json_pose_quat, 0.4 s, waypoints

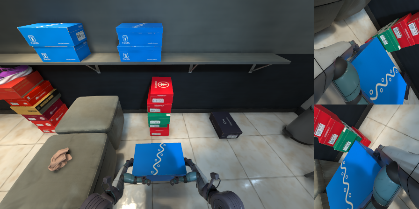R 528 -95 439, 30 91 -29, 69 -41 -59, 119, tips 21 -44 130, 30 161 129, 6 162 130. L 525 71 441, 36 -88 -29, -67 -47 57, 119, tips 21 44 130, 30 -161 130, 6 -162 130. Base. Head 0 42. Camera 303 0 1101, 74 0 -67, 0 -100 0
{"right": {"position": [0.528, -0.095, 0.439], "rotation": [0.487, -0.768, -0.235, -0.342], "gripper": 0.119, "thumb": [0.021, -0.044, 0.130], "index": [0.030, 0.161, 0.129], "middle": [0.006, 0.162, 0.130]}, "left": {"position": [0.525, 0.071, 0.441], "rotation": [0.469, 0.776, -0.213, 0.364], "gripper": 0.119, "thumb": [0.021, 0.044, 0.130], "index": [0.030, -0.161, 0.130], "middle": [0.006, -0.162, 0.130]}, "base": [0.000, 0.000, 0.000], "head": [0.001, 0.733]}

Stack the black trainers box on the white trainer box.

{"right": {"position": [0.554, -0.070, 0.542], "rotation": [0.526, -0.738, -0.251, -0.341], "index": [0.031, 0.144, 0.140], "middle": [0.007, 0.140, 0.141]}, "left": {"position": [0.554, 0.054, 0.545], "rotation": [0.512, 0.746, -0.239, 0.352], "index": [0.030, -0.143, 0.141], "middle": [0.007, -0.141, 0.140]}, "head": [0.004, 0.735]}
